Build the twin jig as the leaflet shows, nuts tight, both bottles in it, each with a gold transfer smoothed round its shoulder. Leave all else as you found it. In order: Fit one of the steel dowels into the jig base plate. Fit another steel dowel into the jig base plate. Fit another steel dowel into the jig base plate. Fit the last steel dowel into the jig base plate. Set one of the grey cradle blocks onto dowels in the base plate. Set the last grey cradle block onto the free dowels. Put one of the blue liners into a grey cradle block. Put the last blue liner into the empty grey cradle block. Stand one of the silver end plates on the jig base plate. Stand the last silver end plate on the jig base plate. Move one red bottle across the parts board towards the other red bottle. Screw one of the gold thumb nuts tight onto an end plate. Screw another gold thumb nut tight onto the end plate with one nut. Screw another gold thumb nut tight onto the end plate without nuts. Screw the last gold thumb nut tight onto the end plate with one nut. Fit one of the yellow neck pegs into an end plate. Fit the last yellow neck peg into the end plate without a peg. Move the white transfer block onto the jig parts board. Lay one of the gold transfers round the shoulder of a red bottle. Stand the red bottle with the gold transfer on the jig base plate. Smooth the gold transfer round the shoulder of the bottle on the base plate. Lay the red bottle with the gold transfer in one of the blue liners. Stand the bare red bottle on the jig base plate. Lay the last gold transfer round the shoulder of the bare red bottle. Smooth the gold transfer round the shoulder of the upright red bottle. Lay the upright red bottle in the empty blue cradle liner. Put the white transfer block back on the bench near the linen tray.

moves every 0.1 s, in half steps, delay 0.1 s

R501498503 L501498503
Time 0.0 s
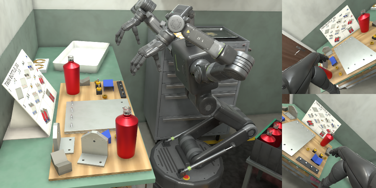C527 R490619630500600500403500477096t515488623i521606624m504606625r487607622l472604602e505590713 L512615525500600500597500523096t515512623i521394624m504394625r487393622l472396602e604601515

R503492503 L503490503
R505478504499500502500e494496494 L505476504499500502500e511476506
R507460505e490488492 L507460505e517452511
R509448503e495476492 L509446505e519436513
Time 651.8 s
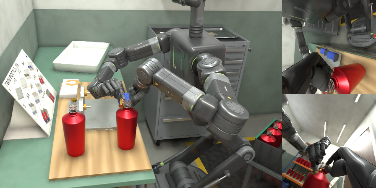C527 R489636500555525420508404475000t515539624i516552625m507544572r490541564l479540557e477637616 L499642499447585502468482407000t521456580i517453624m506457574r490460566l478462560e573614434

hold
hold
Li499494502
R501498503499500502500 L501498503
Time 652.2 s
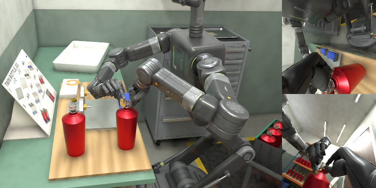C527 R489636500555525420508404475000t515539624i516552625m507544572r490541564l479540557e477637616 L499642499448585502468482407000t521456580i517452625m506457574r490460566l478462560e573614434

R504498501501502503500 L501490503i499496501
R506500502502506505500 L505480504i500501500
R508500503502506505500 L512472502i501504499
R506500502502506505500 L520468497
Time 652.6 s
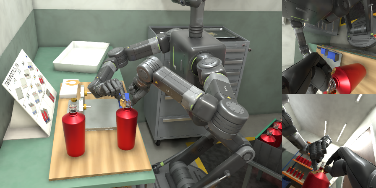C527 R490636500552528419510404473000t515539624i516552625m507544572r490541564l479540557e477637618 L500639499448585502468482407000t521456580i517449625m506457574r490460566l478462560e573613434

L533466486500502500500
L539466476500508500500
L529474466501518498500
L512484460499528497500
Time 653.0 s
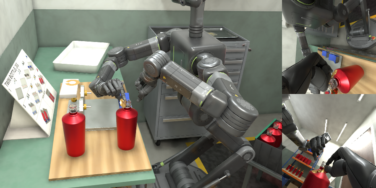C527 R490636500550529419511404473000t515539624i516552625m507544572r490541564l479540557e477636618 L506633494448585506462483409000t521456580i517452625m506457574r490460566l478462560e580610433

L501490458497534497500
L497492456497536497500
L497494456497536497500e479500499
L495496460497536497500
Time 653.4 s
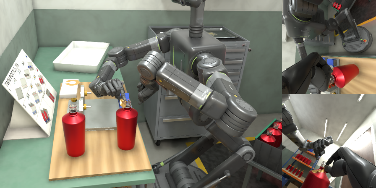C527 R490637500550529419511404473000t515539624i516552625m507544572r490541564l479540557e477636618 L506632485453586518440483422000t521456580i517452625m506457574r490460566l478462560e577611433

L487496465497536497500
L480500474497536497500
L473502480494536498500
L473502482494534498500
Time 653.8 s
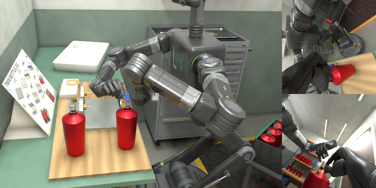C527 R490636500550529419511404473000t515539624i516552625m507544572r490541564l479540557e476636618 L502632478460588528421483442000t521456580i517452625m506457574r490460566l478462560e566613434

L472502483494534498500
L475502487496530499500e452492510
L480500491496524499500e470478506
L488498493496516499500e486472503
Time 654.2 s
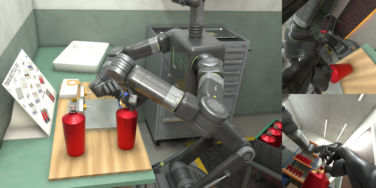C527 R490637500550529419511404473000t515539624i516552625m507544572r490541564l479540557e476636618 L497633475469589534409483461000t521456580i517452625m506457574r490460566l478462560e556611436

L494498498e493482502
L500498500499502502500e500490500
hold
hold
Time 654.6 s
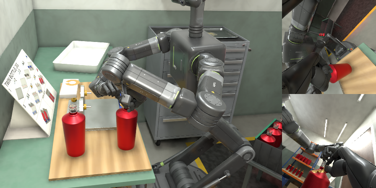C527 R490637500550529419511404473000t515539624i516552625m507544572r490541564l479540557e477636618 L496633474470589534408482465000t521456580i517452625m506457574r490460566l478462560e556609436

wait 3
L504488508506502502500
L509476512512504507500
L511466517519504511500
L513458522525506513500
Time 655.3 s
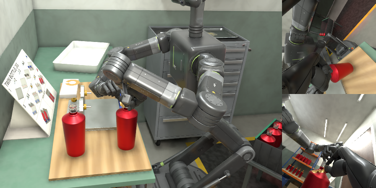C527 R490636500550529419511404473000t515539624i516552625m507544572r490541564l479540557e477636618 L497630476468586540408482465000t521456580i517452625m506457574r490460566l478462560e558609436

L513458528529508515500
L512464536529508515500
L508478548525508513500
L503490556521510512500
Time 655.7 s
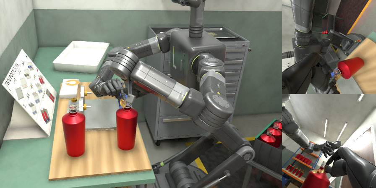C527 R490636500550529419511404473000t515539624i516552625m507544572r490541564l479540557e477636618 L499622483462572558408479466000t521456580i517452625m506457574r490460566l478462560e561609435

L499498561520512509500
L499502561518512509500
L501504562517510511500e493506502
L502504558517510511500e497506501
